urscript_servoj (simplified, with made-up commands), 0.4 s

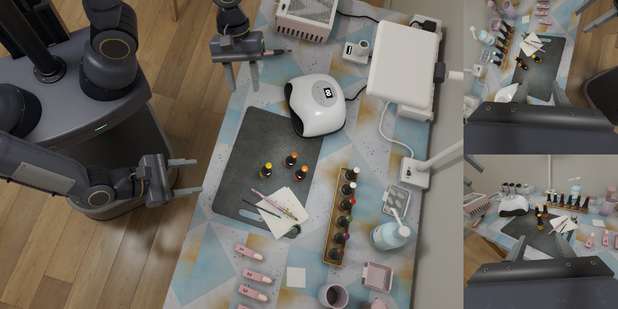R joints -32 54 -1 100 109 32 31, 455 227 166, 19 89 -41, 98 -22 -1, 58. L joints 71 -17 20 119 29 46 71, 334 418 260, 54 -4 -84, -53 -79 -31, 45. Torso joints 441. Camera 701 170 1017, -28 18 -94, 45 89 4
right: servoj([-0.5619, 0.9401, -0.0172, 1.7436, 1.9046, 0.5611, 0.5367])
right: rq_move(120)
left: servoj([1.2377, -0.3034, 0.3557, 2.0826, 0.5104, 0.8037, 1.2388])
left: rq_move(151)
set_torso([0.441])

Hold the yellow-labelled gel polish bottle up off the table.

right: servoj([-0.6020, 1.2351, 0.0154, 1.4706, 2.0114, 0.5730, 0.4362])
left: servoj([1.2752, -0.1020, 0.6594, 1.9664, 0.1274, 0.7446, 1.5462])
